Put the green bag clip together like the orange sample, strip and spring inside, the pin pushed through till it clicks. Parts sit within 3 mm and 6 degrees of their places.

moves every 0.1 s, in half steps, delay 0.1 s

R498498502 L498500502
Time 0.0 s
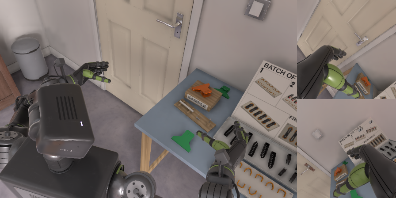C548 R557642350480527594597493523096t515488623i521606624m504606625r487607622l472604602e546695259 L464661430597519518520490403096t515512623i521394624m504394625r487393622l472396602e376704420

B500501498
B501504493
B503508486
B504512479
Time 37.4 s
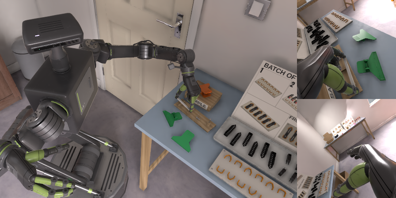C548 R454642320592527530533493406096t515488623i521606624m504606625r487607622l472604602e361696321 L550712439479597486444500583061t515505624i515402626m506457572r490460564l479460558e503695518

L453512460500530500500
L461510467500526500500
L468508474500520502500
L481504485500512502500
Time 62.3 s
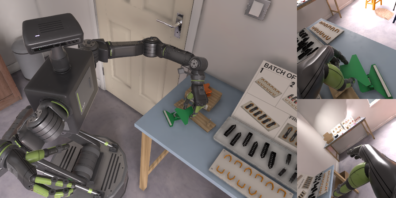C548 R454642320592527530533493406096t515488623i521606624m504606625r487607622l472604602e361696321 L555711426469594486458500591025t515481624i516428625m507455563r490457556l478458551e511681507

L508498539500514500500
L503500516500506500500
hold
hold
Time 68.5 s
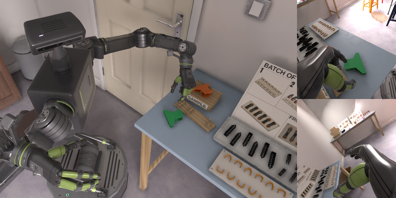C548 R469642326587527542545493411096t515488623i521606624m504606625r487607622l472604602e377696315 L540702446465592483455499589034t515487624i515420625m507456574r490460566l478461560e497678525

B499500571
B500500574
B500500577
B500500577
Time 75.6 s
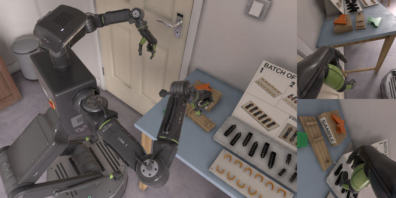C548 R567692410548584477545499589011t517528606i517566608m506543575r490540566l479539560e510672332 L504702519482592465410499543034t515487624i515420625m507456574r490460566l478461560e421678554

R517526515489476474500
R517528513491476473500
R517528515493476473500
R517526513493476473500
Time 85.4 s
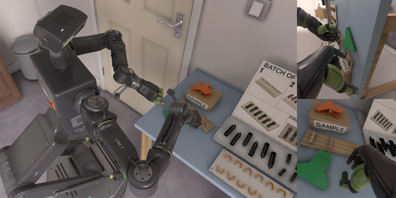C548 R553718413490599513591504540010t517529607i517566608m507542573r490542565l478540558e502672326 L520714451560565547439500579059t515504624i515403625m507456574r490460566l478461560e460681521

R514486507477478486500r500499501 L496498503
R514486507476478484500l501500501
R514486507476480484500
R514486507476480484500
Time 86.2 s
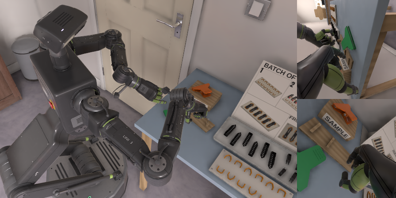C548 R561713414516596478575503566012t517528607i517566608m507544574r490541566l479539559e514674336 L520714452560565547438500579059t515504624i515403625m507456574r490460566l478461560e459681522

R513488505482478479500
R511488506482478479500
R511488506483478477500
R511488506485480476500
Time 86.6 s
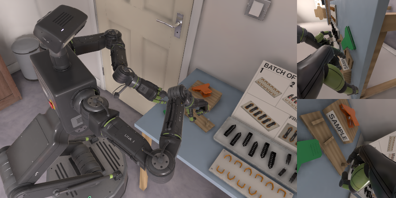C548 R565710415535588469563502577012t517528607i517566608m507544574r490541566l479539559e516675338 L520714452560565547438500579059t515504624i515403625m507456574r490460566l478461560e459681522

R513488504485480476500
R513490504485478476500
R513490504487478474500
R513488504489480474500
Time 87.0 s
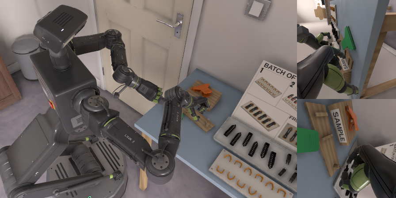C548 R570708416555576467550502587012t517528607i517566608m507544574r490541566l479539559e515675338 L520714452560565547438500579059t515504624i515403625m507456574r490460566l478461560e459681521

R513490502489480474500
R513490504489478474500
R513490504491480473500
R515490501493480473500
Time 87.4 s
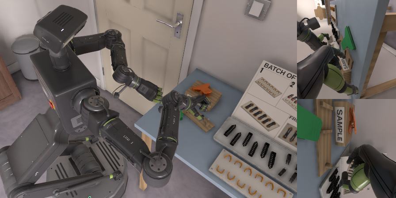C548 R574705417574560471536501593012t517528607i517566608m507544574r490541566l479539559e513675335 L520714452560565547438500579059t515504624i515403625m507456574r490460566l478461560e459681521

R510492500494484479500
R502494500498492490500
R498496502
hold
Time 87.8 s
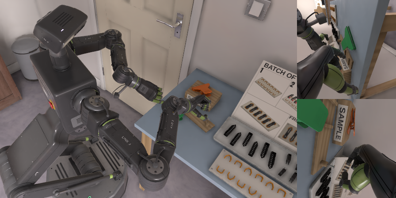C548 R576704417583550476527500596012t517528607i517566608m507544574r490541566l479539559e510675333 L520714452560565547438500579059t515504624i515403625m507456574r490460566l478461560e459681521

hold
R509512496
R521528492
R523536491
R515534495
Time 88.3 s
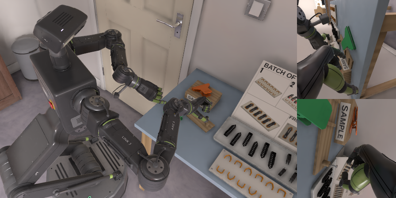C548 R579707416583550476527500596012t517528607i517566608m507544574r490541566l479539559e510675333 L520714452560565547438500579059t515504624i515403625m507456574r490460566l478461560e459681522

R508526498
R502520500
R500516500
R498510500
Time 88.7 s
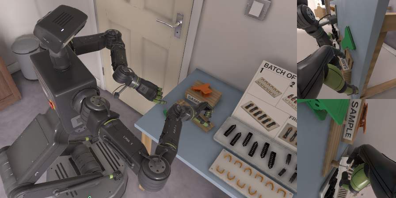C548 R581714415583550476527500596012t517528607i517566608m507544574r490541566l479539559e511676333 L520714452560565547438500579059t515504624i515403625m507456574r490460566l478461560e459681522

hold
hold
hold
R496498503
R497498505
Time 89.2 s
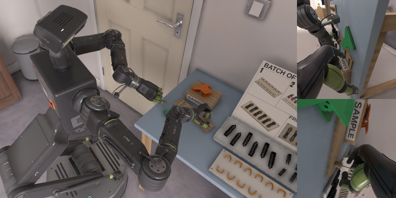C548 R581716415583550476527500596012t517528607i517566608m507544574r490541566l479539559e511677333 L520714452560565547438500579059t515504624i515403625m507456574r490460566l478461560e459681522

hold
hold
R498496500
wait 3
Rt500505500i501495500
hold
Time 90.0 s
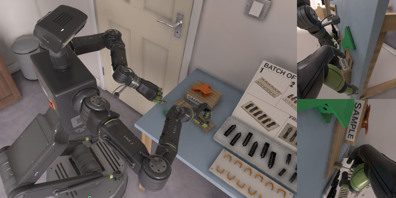C548 R581716415583550476527500596012t517528607i517566608m507544574r490541566l479539559e511677334 L520714452560565547438500579059t515504624i515403625m507456574r490460566l478461560e459681522

Ri501495500
Ri500495500
Ri500495500
Rt500498500i500495500
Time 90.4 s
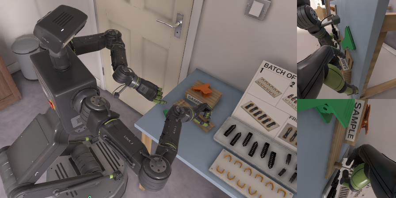C548 R581716415583550476527500596003t517533607i518559608m507544574r490541566l479539559e511677334 L520714452560565547438500579059t515504624i515403625m507456574r490460566l478461560e459681522

Rt500496500i501495500
Ri501495500
Rt500501499i500499499
Rt500506498i500498498m500500498r500500499l500500499
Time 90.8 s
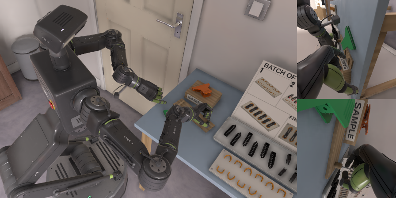C548 R581716415583550476527500596004t517530607i519553608m507544574r490541566l479539559e511677334 L520714452560565547438500579059t515504624i515403625m507456574r490460566l478461560e459681522

Rt500505500i500498500m499500500r500499500l500499500
Rt500505500
Rt500504501m500500501r500500501l500500501
Rt500504500
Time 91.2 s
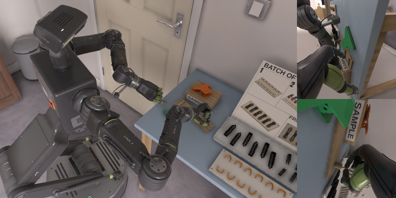C548 R581716415583550476527500596000t517536606i519552608m506543574r490540566l479538559e511677334 L520714452560565547438500579059t515504624i515403625m507456574r490460566l478461560e459681522

Rt500500499i500498498
Rt501502498i501495497m500500498r500500498l500501498
Rm500500497r500500497l501500497
Rt501503498m500500497l501500497
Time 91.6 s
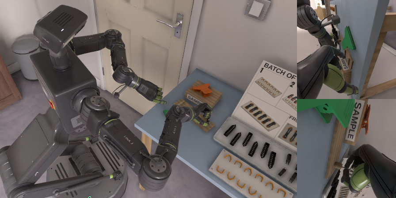C548 R581716415583550476527500596000t518536606i519551607m507544573r490540565l479539559e511677334 L520714452560565547438500579059t515504624i515403625m507456574r490460566l478461560e459681522

Rt500504498m500500497r500500497l501500497
Rm500500497r500500497
Rm500500497l500500498
R498494500m500500497r500500497l500500498
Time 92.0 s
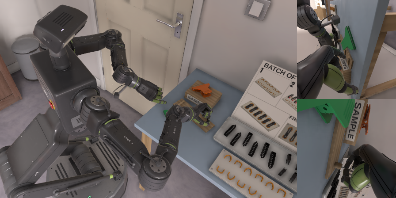C548 R581716415583550476527500596000t517537606i519551607m507544569r490540562l479540555e511677334 L520714452560565547438500579059t515504624i515403625m507456574r490460566l478461560e459681522

R498488500
R498484500m500500497r500501498l500501498
R496480501
R496478501
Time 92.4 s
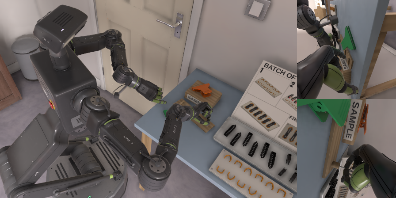C548 R581714415583550476527500596000t517537606i519551607m507544566r490541559l479540553e511676333 L520714452560565547438500579059t515504624i515403625m507456574r490460566l478461560e459681522

R498478502m500501499r499501499l500501499
R498476502
R498474500
R498472500
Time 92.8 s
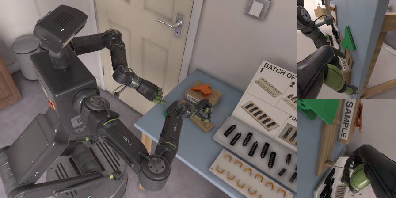C548 R581709416583550476527500596000t517537606i519551607m507545564r490542558l478541552e511676333 L520714452560565547438500579059t515504624i515403625m507456574r490460566l478461560e459681522

R498472500
R498478500
R498488500
hold
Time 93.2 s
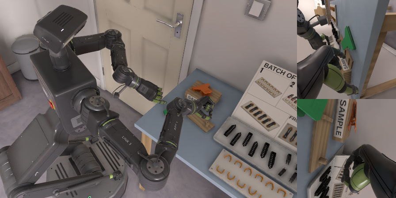C548 R581704415583550476527500596000t517537606i519551607m507545564r490542558l478541552e511675333 L520714452560565547438500579059t515504624i515403625m507456574r490460566l478461560e459681522

hold
R494486501501506506500 L500498498
R488478500505512513500 L503498493
R484486501506516521500 L505498493
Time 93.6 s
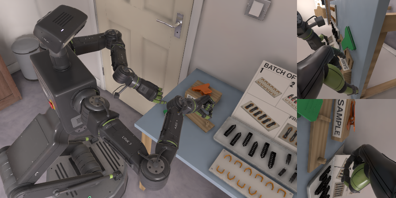C548 R580703415581553474530500595000t517537606i519551607m507545564r490542558l478541552e511675333 L520714451560565547438500579059t515504624i515403625m507456574r490460566l478461560e459681521

R480500500507520525500 L505498493
R478506500509520527500 L504498491
R478506500511520526500 L504498491
R479506498511522526500 L504498491
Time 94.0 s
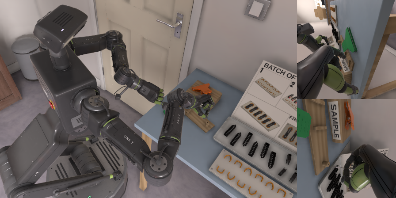C548 R576704415565569468543501590000t517537606i519551607m507545564r490542558l478541552e514675336 L522714449560565547438500579059t515504624i515403625m507456574r490460566l478461560e460681519

R479508498513522526500 L504498491
R479508498515522525500e505494505 L506498489
R479508498515522525500e505494503 L506498489
R479510498515522524500e502496502 L506498489
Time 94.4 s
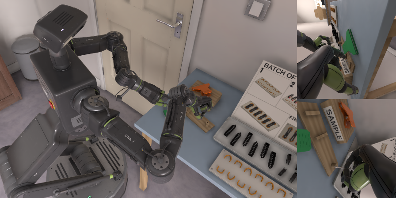C548 R571707414544584468558501582000t517537606i519551607m507545564r490542558l478541552e516675338 L524714447560565547439500579059t515504624i515403625m507456574r490460566l478461560e462681517

R479510498517522523500 L508498488502500498500
R479508496519522523500 L507494486
R479508496518522521500 L506494489
R479510496518522521500 L504492491
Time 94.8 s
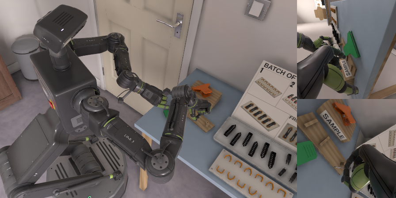C548 R566710414523594474570502571000t517537606i519551607m507545564r490542558l478541552e515674338 L526714444561564548438500579059t515504624i515403625m507456574r490460566l478461560e463681514

R478510494520522520500 L502490491
R478510494522522518500 L503490493
R476510495522522518500 L503490493
R476510495522522518500 L503492493
